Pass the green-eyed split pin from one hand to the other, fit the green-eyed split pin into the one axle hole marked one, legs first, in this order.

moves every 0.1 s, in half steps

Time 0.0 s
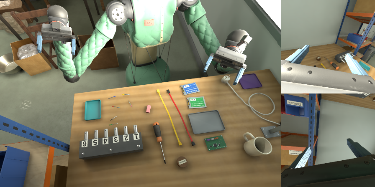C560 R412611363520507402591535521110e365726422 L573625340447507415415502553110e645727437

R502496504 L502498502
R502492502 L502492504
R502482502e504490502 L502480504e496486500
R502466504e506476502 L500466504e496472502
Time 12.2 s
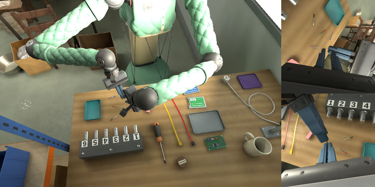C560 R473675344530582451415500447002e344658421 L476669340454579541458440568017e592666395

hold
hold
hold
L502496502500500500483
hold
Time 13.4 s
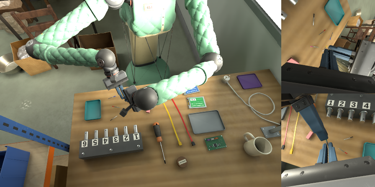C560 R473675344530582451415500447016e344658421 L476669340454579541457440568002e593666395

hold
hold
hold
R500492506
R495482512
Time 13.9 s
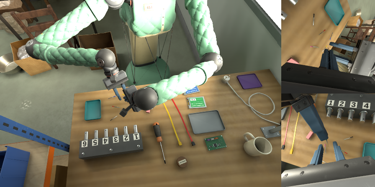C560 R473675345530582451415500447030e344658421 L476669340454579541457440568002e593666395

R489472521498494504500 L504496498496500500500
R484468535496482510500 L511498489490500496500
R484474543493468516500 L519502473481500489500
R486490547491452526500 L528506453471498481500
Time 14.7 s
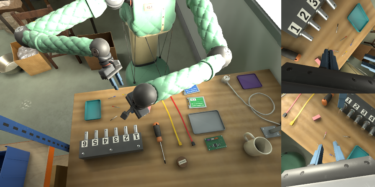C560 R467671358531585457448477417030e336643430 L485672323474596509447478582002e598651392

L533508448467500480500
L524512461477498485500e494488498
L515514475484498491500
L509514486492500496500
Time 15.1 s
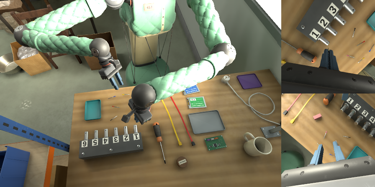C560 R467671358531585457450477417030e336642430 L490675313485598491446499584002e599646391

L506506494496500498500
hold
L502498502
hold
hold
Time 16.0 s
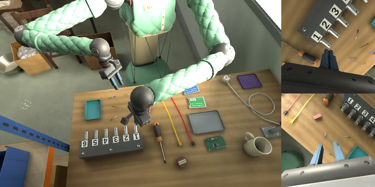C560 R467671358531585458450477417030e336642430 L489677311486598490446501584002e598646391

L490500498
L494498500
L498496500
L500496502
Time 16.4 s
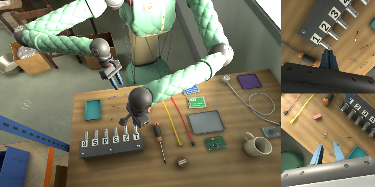C560 R467671358531585458450477417030e336643430 L488678311486598489446501584002e596646391

hold
hold
L502498502
L502500502
L502504502
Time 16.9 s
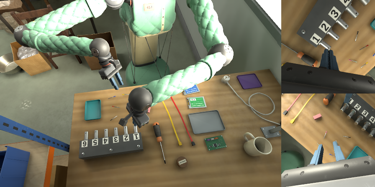C560 R467671358531585458450477417030e336642430 L488678311486598489446501584002e596646391

L502506502
hold
hold
hold
L500502504
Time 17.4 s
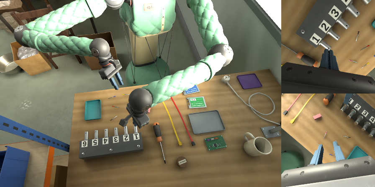C560 R467671358531585458450477417030e336643430 L488679310486598489446501584002e596647391

L500508502
L500514502
L500518502
L502520502
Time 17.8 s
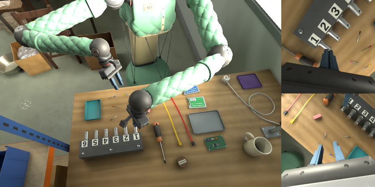C560 R467671358531585458450477417030e336643430 L488683310486598490446501584002e596649391

L502520502
L500518504
L500516504
L502508502
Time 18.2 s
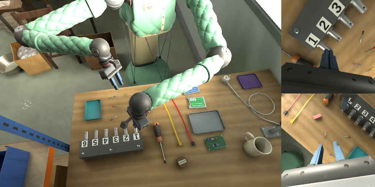C560 R467671358531585458450477417030e336643430 L487688311486598489446501584002e596651392

L502502502
hold
hold
hold
L500496502500500500528
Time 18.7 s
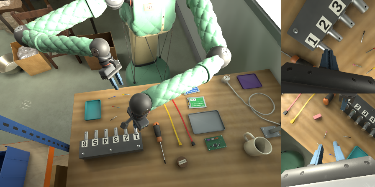C560 R467671358531585458450477417030e336643430 L488689311486598490446501584002e596651392

hold
hold
hold
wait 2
L502492504
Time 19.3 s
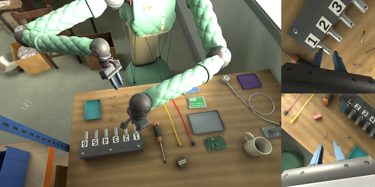C560 R467671358531585458450477417030e336643430 L487689310486598490446501584030e596651392

L504482504
L510464506498500504500
L517442513496500508500
L527426519493500512500e540498510
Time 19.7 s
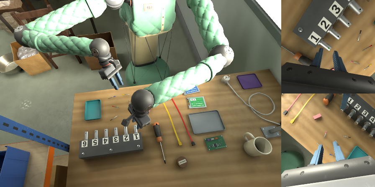C560 R467671358531585458450477417030e336643430 L489682312483598488446501584030e599649392

L537416526489500517500
L537426526491500518500
L527442519493500514500
L515464513
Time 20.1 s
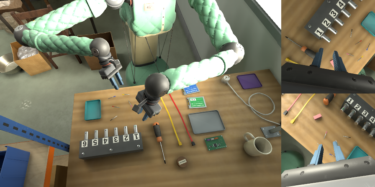C560 R467671358531585457450477417030e335642430 L496666316472594481445501584030e612648395

L506486506500502502500
R500496502
hold
hold
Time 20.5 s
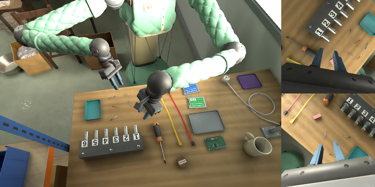C560 R467671358531585458450477417030e335642430 L497665317471594481446500584030e613648396

hold
L502496502
hold
hold
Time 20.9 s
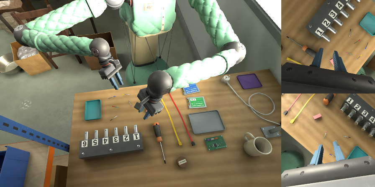C560 R467671358531585458450477417030e335642430 L497665317471594482446500584030e613648396

hold
L502496504
hold
hold
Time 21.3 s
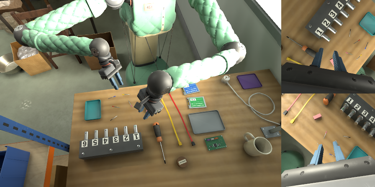C560 R467671358531585458450477417030e335642430 L497665317471594482446500584030e613648396

hold
hold
hold
hold
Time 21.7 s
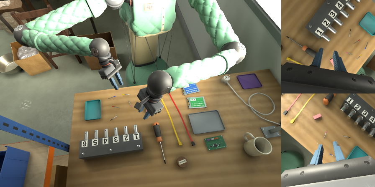C560 R467671358531585458450477417030e335642430 L497665317471594482446500584030e613648396

done
